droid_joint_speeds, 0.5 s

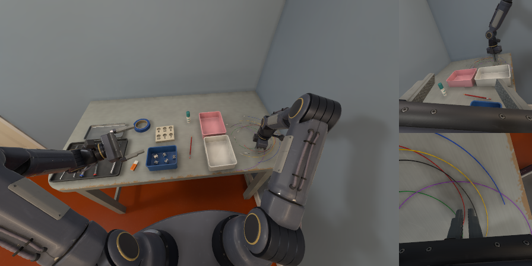R joints 20 48 -13 85 -13 39 94, 486 -424 855, 0 -1 -100, -92 39 0, 9. L joints 30 33 -3 107 70 79 10, 468 202 1090, 37 -93 -7, -87 -31 -38, 110. Torso joints 583. Base. Camera 49 -11 1592, 63 -9 -77, -15 -99 0

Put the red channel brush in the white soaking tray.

[0.01, 0.05, 0.00, -0.02, 0.00, -0.02, -0.02, 0.91, 0.00, 0.00, 0.00, 0.00, 0.00, 0.00, 0.00, 0.00, 0.000, 0.000, 0.000, 0.000]
